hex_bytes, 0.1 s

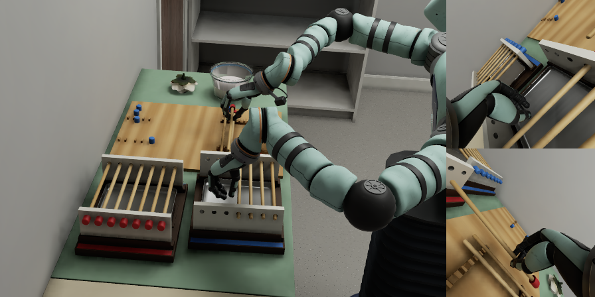R 59 800 1401, -22 97 9, -97 -22 4, 4, tips 13 32 105, 20 48 105, 5 48 105. L 45 809 1068, 17 99 0, 98 -17 -4, 3, tips 13 -31 105, 20 -47 106, 5 -47 105. Base. Camera 890, 2 54 84, 100 -4 0

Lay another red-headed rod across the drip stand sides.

86780D7EE800800800FFF800800800800800800800800800800800800800800800F60800800800800800800800800800800800800
